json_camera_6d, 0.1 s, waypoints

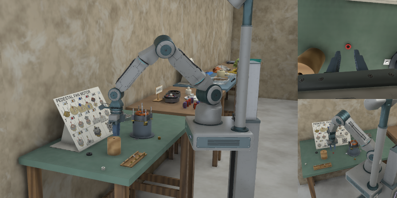R -174 191 1830, -1 98 21, 26 -20 94, 32. Base. Camera 1450, 1 -98 -21
{"arm": {"position": [-0.174, 0.191, 1.830], "rotation": [-0.965, -0.069, 0.254, 0.263, -0.200, 0.944], "gripper": 0.032}, "base": [0.000, 0.000, 0.000]}

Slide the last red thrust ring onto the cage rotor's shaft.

{"arm": {"position": [-0.174, 0.207, 1.832], "rotation": [-0.965, -0.074, 0.250, 0.260, -0.198, 0.945], "gripper": 0.032}, "base": [0.000, 0.000, 0.000]}
